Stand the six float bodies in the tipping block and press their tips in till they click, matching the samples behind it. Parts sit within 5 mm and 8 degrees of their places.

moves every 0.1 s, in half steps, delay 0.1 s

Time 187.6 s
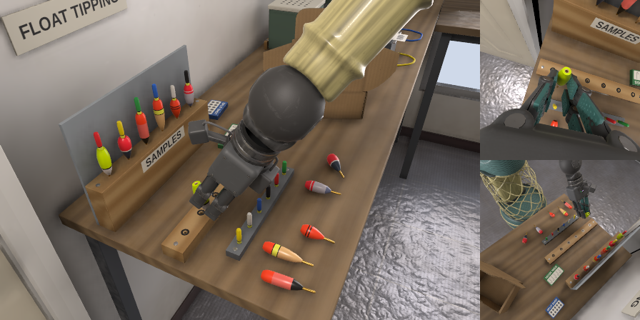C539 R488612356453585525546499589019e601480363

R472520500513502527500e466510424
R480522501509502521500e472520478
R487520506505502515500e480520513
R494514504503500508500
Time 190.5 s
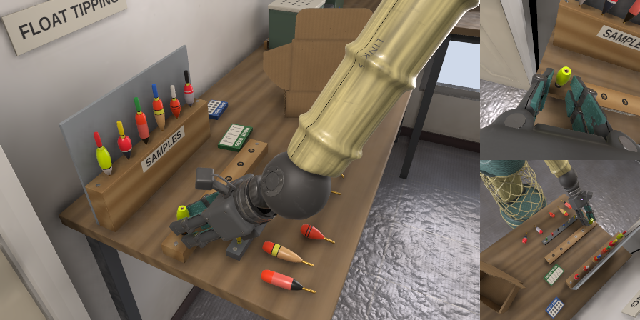C539 R481627356435568534547501588034e587490356

R506490496497502497500
R514480493492506493500e519474469
R529470497486510488500e532460459
R542466504481512484500e543454468
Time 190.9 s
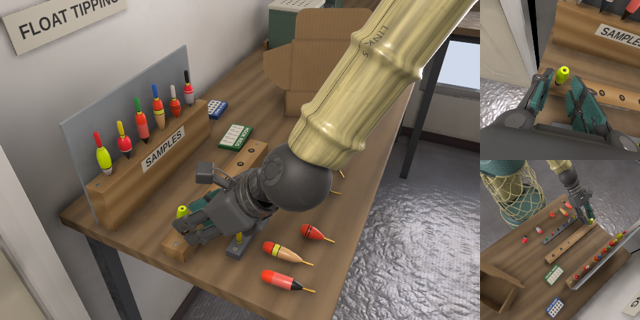C539 R483624356439572533550503587033e589487353

R550468516477514482500e550462516
R555476529474516479503e552478575
R558488538472516478500e554496623
R560494543474516479500e556516651
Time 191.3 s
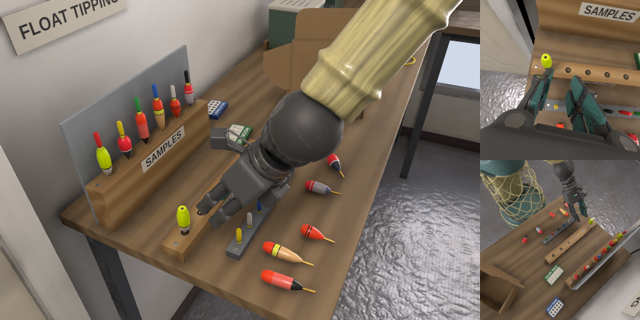C539 R495618360453584525560510579036e600479356

R561496546474516479500
R564498549472516478500
R565502552473516476500
R565506554473516476500e559552627
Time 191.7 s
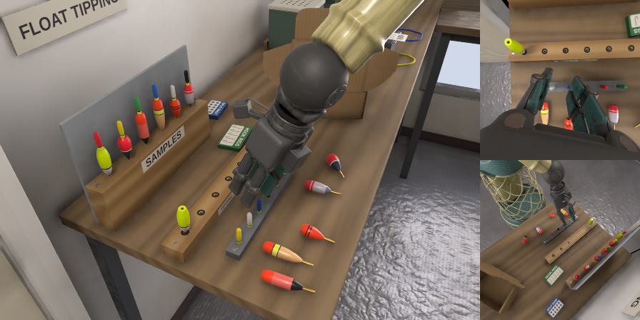C539 R508616370468594512571515569036e613483387

R563506558475516477500e561556617
R563506558474516479500e562554602
R565506558474518479500e562554592
R564508560475518477500e561554585
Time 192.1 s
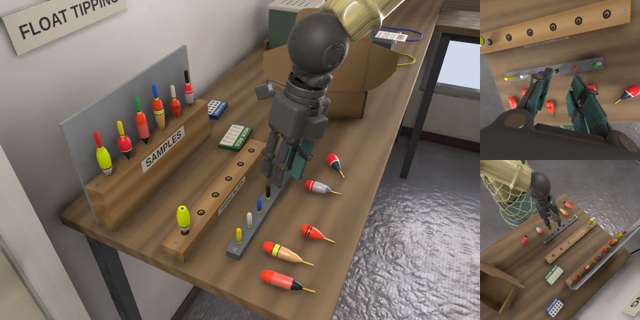C539 R522617382484599496581515557036e626494412

R564510560473516476500
R565510558472516478500
R563510558474516479500
R561508557475516477500e552554553
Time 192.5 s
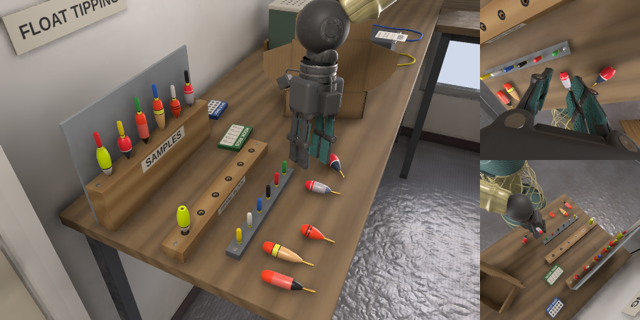C539 R536619395498597477589512543036e640505428

R562510555475516477500e549554550
R558514553477516478500e543550543
R546518542480514481500e528544533
R530520527483510484500
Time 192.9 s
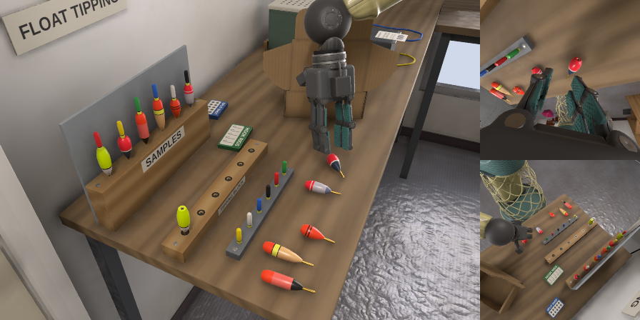C539 R547620405508592461595505532036e651516439

R514520512487506488500
R506518502494504493500
R501510498
hold
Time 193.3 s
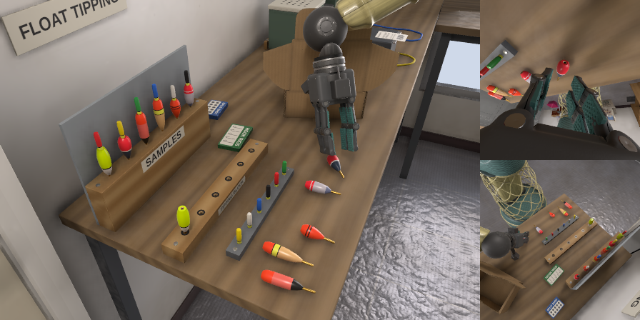C539 R551625409513586451597500526036e652522442

R500498500500500500500
hold
R500502500
R497510497
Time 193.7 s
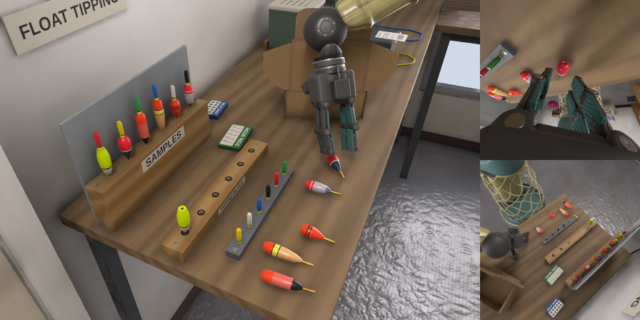C539 R551625409513586451597500526036e652522442

R495520496500498500500
R496524499
R498524499
R501518498
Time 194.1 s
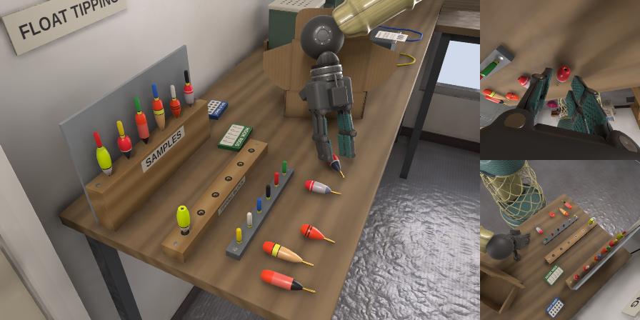C539 R550629409513586451596500527036e650523442

R501512498
hold
hold
R500498500500500500481
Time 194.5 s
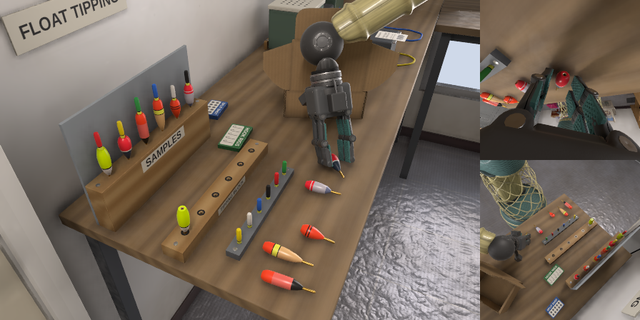C539 R550632409513586451596500526036e649524442

hold
hold
hold
hold
R501500498500500500494
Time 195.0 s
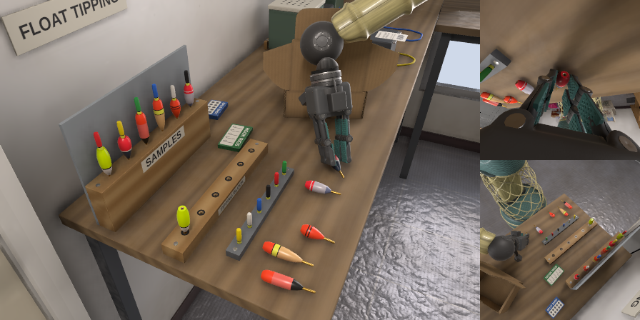C539 R550632409513586451596500526022e649524442

hold
hold
R498490499504498501500
R495480496509494506500
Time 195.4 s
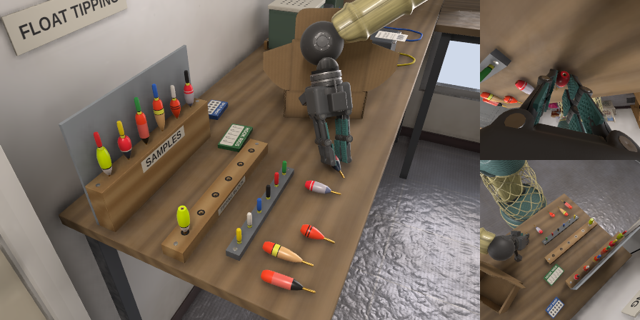C539 R551632409513586452596500527022e649524442

R484470485514492512500e505474487
R471466476521488517500e497464480
R459468468526486521500
R450470463528486522500
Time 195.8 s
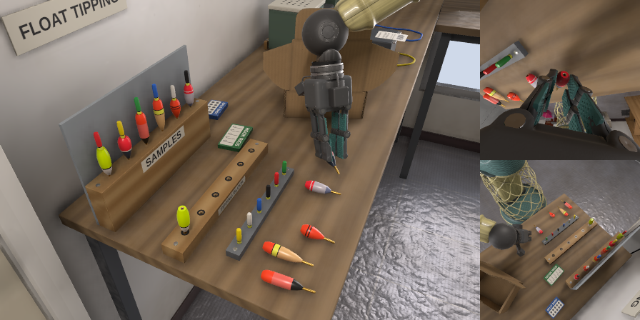C539 R546626406507593464594506534022e649519439

R450472458526484521500
R449474456526484521500e467448454
R444476456525486523500e464448449
R442478455525486523500e459446441
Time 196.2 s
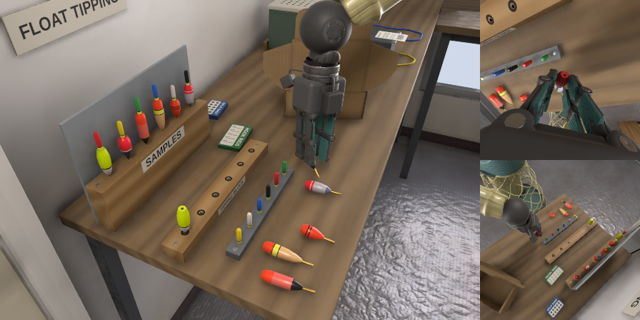C539 R534620397495599484587512547022e642506430

R442478455528486522500e456446433
R443478454528486522500
R443480454526484521500
R443480454526484521500
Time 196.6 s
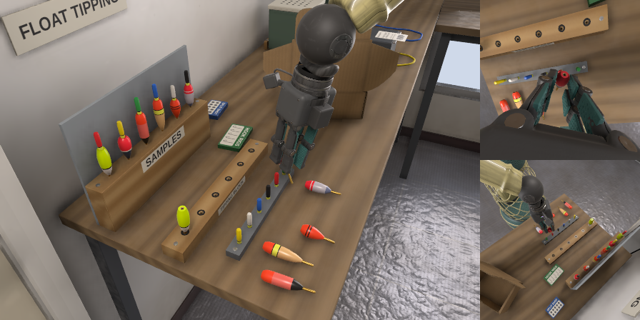C539 R522616387480598502579515559022e632494415

R441480455527486524500e451444401
R441480455527486524500e451446392
R444484458526484521500
R444486458528484522500
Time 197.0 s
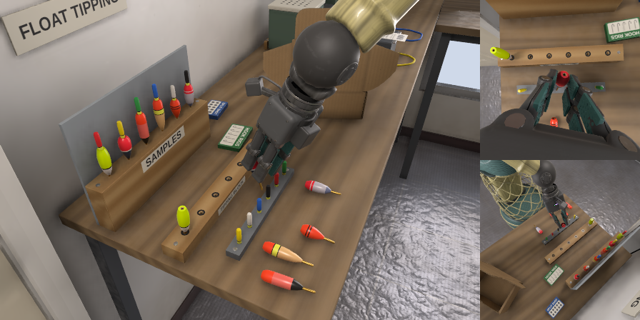C539 R510612378465592516570515569022e621483393

R443488460527486524500e445458340
R445490461528486522500e448474350
R451498467526486521500e454496404
R455506478524486520500e464522492
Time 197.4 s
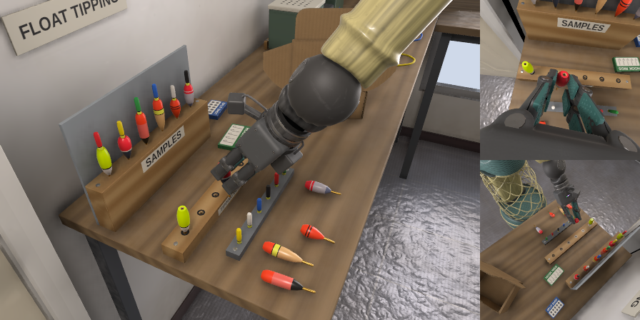C539 R497610368446579530558509581022e609474362

R461520491522486520500e465542551
R466534504520488519500
R475534507517490516500
R484526507513494512500
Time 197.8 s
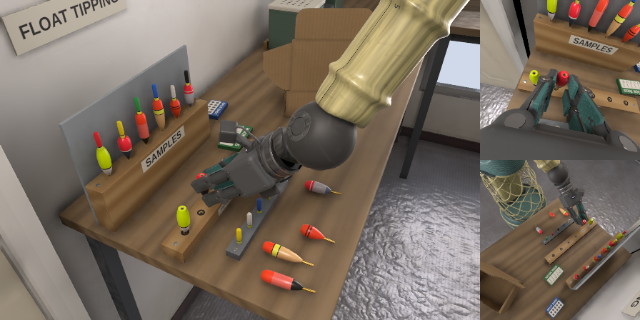C539 R489616366433566536549502587022e600482365

R493518506508498507500
R497510503
R500506500
R501502498
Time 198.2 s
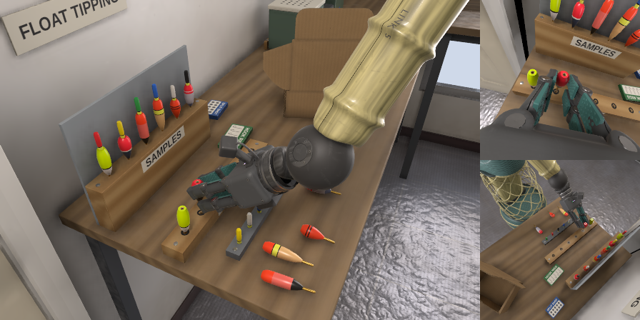C539 R487619367430561538547500588022e596487370

R500502500
hold
hold
hold
R500506500
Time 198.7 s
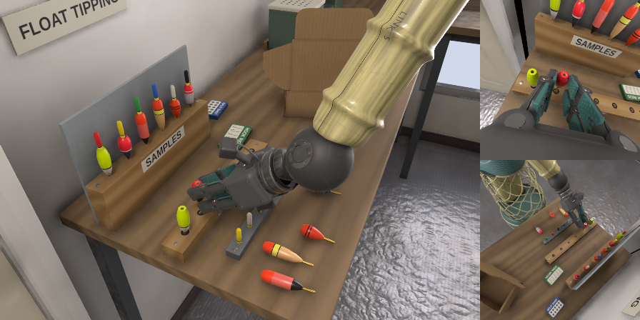C539 R487619367430561538547500588022e595488370

R500514500
R499520502
R500520500e489514506
R500518500e490512504
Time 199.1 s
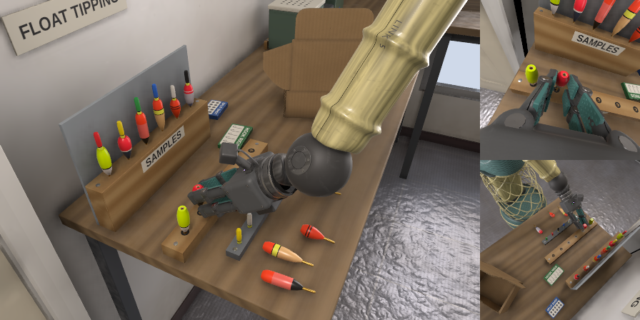C539 R487623368430561538547500588022e594490372

R501516498e490510503
Re494506504
R500504500
hold
